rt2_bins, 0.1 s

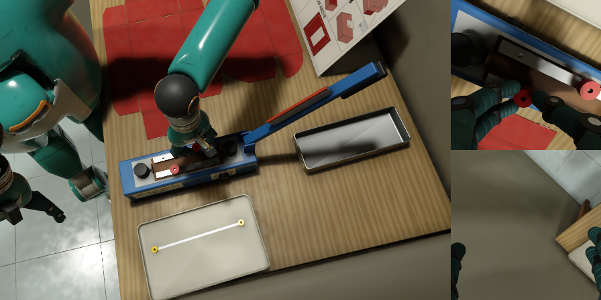R 391 -91 285, 20 -43 -88, -27 84 -48, 126, tips 0 -75 146, 12 74 147, -12 74 147. L 360 251 101, 1 0 -100, 2 -100 0, 11, tips 0 14 145, 12 -14 146, -12 -15 146. Base. Camera 643 172 829, -30 17 -94, 58 81 -5

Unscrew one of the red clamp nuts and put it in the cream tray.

0 128 128 128 128 128 128 0 128 128 128 128 128 128 128 128 128 129 128 128 127 127 170 255 128 128 128 128 128 128 128 128 128 128 128 128
